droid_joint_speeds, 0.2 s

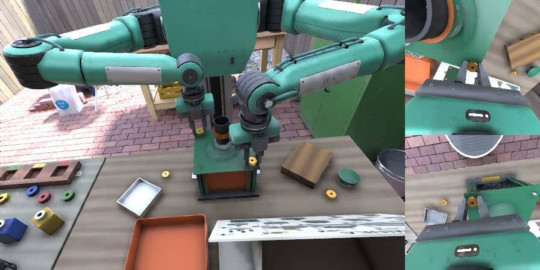R joints 96 30 -103 128 -92 79 94, 402 -68 970, 0 0 -100, -6 100 0, 25. L joints 89 29 -94 104 88 -86 -95, 548 78 970, -1 0 -100, -18 98 0, 24. Torso joints 659. Base. Camera 912 -6 1392, -75 -8 -65, 0 99 -12

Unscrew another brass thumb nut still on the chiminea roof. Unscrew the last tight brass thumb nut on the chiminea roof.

[0.02, 0.01, 0.01, 0.01, 0.02, 0.01, -2.04, 1.00, 0.03, 0.01, -0.01, 0.01, 0.03, 0.01, 2.06, 1.00, -0.011, 0.000, 0.000, 0.00]
